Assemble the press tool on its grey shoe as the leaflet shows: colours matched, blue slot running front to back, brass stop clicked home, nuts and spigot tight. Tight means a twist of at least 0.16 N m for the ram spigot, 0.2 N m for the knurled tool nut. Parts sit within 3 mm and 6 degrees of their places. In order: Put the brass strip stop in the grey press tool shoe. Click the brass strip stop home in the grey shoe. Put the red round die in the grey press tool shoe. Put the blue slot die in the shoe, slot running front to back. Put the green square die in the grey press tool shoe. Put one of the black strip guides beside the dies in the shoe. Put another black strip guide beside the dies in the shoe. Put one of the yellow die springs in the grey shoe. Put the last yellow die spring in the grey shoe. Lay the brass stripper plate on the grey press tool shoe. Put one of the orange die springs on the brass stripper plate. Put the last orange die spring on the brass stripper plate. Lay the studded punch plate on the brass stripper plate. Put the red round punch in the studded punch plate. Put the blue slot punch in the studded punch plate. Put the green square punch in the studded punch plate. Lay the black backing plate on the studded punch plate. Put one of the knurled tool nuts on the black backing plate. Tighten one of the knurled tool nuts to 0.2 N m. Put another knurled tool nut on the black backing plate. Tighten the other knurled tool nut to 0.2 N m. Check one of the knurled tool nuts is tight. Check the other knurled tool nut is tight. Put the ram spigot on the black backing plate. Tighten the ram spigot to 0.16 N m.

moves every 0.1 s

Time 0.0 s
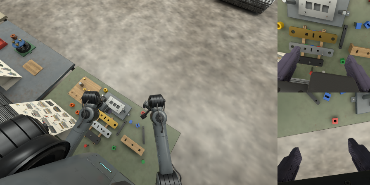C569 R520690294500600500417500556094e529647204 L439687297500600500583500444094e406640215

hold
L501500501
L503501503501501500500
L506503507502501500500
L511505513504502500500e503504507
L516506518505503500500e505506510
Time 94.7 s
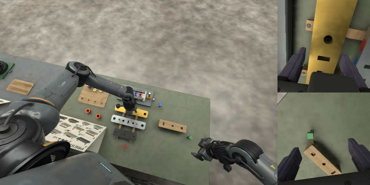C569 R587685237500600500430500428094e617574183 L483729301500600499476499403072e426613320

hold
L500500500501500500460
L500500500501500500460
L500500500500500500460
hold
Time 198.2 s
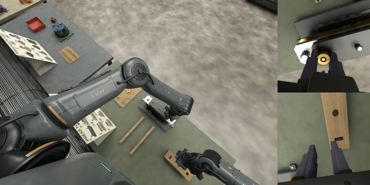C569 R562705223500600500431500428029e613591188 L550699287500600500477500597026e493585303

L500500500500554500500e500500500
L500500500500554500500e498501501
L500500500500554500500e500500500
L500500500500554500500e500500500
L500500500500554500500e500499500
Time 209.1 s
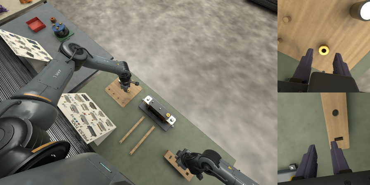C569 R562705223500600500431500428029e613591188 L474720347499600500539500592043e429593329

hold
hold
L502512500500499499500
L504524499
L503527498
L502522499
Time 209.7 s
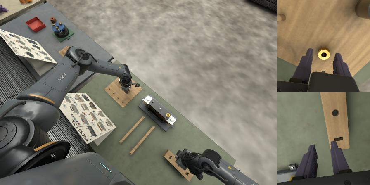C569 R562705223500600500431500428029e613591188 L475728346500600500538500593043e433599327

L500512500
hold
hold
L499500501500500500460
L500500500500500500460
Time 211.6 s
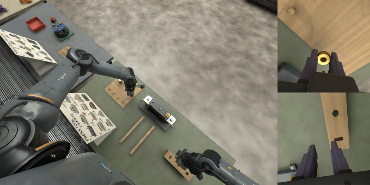C569 R562705223500600500431500428029e613591188 L484724337501600500512500599026e433599327

L518479474500482500500
L516475475500482500500
L515473477500482500500
L516472478499482500500
L516472478499482501500e507493503
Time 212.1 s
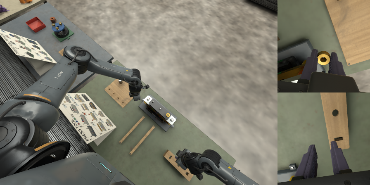C569 R562705223500600500431500428029e613591188 L494708322501600500474500597026e432597328

L518473478500482501500e511494502
L521475479500482500500e514497500
L525478481500481500500e519499499
L529481484500481500500
L532483487500482500500
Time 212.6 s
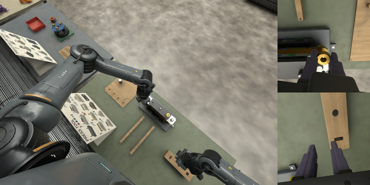C569 R562704223500600500431500428029e613591188 L507695312500600501443500582026e441595328

L535486493499482500500
L536490498500482500500
L532493502500484500500
L526495503500484500500e524498493
L515497503500472500500e516494497
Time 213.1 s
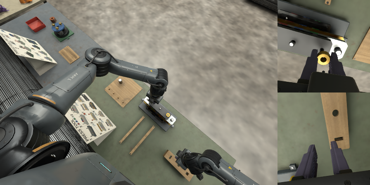C569 R562705223500600500431500428029e613591188 L524691311500600500418500557026e456596324

L505498501501457500500e506497499
L499500500500451500500e501499500
L499501500500450500500e499500500
L500500500500450500500e500500500
L500500500500449500500e500501500
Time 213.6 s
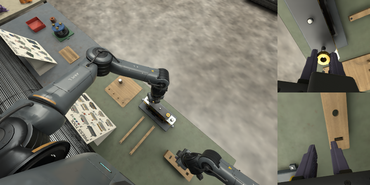C569 R562705223500600500431500428029e613591188 L524691311500600500405500468026e458595324

L500500500500449500500e501499500
L500500500500450500500e500500500
L500499500500449500500e500499500
L500500500499452500500
L500500500500471500500
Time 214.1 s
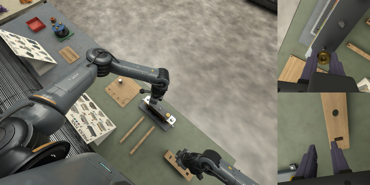C569 R562705223500600500431500428029e613591188 L524691311500600500467500406026e458595324

L499500500500490500500
hold
hold
L501506500
L502512500
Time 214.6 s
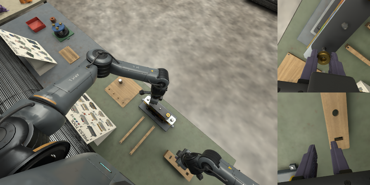C569 R562705223500600500431500428029e613591188 L524692311500600500470500405026e457597323

L501512499
L500509500
L500507501
L500507500
hold
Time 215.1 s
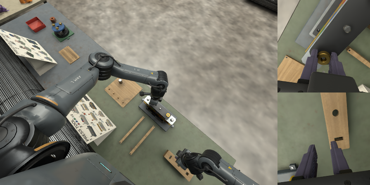C569 R562705223500600500431500428029e613591188 L525697311500600500470500405026e458599322

L500501500
hold
hold
L500501500500521500500e504492502
L500501500500542500500
L500501500500550500500
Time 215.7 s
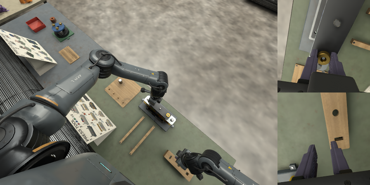C569 R562705223500600500431500428029e613591188 L525698311500600500435500424026e460596323

L500501500500551500500
L500501500500551500500
L500501500500550500500e508484502
L500501500501550500500
L501501500501550500500
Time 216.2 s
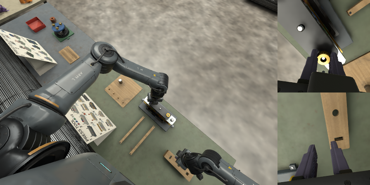C569 R562705223500600500431500428029e613591188 L525698311500600500400500500026e464589324

L501501500500550500500
L501501500500551500500
L501501500500551500500e512483498
L501501500500550500500e509488498
L501501500500550500500e504494499
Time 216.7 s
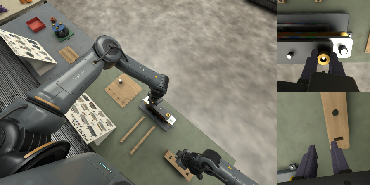C569 R562705223500600500431500428029e613591188 L525698311500600500451500587026e468581323

L501501500500550499500e501499500
L501501500500550499500e500502500
L501501499500550500500e502500499
L501501499500551500500e502501499
L501501499500551499500e500502500
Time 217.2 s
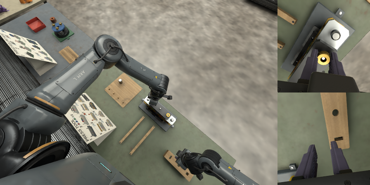C569 R562705223500600500431500428029e613592188 L525698311500600500543500590026e469581323

L501501499500550499500e501500500
L501501499500550500500e499501500
L501501499500550500500
L501501499500547500500
L500501499500529500500
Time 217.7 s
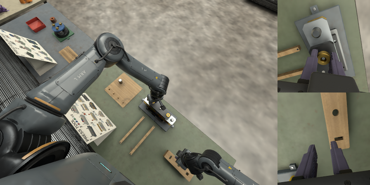C569 R562705223500600500431500428029e613591188 L525698311500600500597500523026e471578323

L500501499500510500500
hold
hold
L500501499500500500510
L500501499500500500507
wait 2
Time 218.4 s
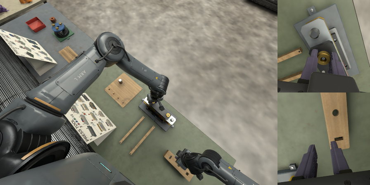C569 R562705223500600500431500428029e613591188 L525698311500600500598500519027e471577323

hold
hold
L500500501500496500500
L500500500500478500500
L500500500500458500500
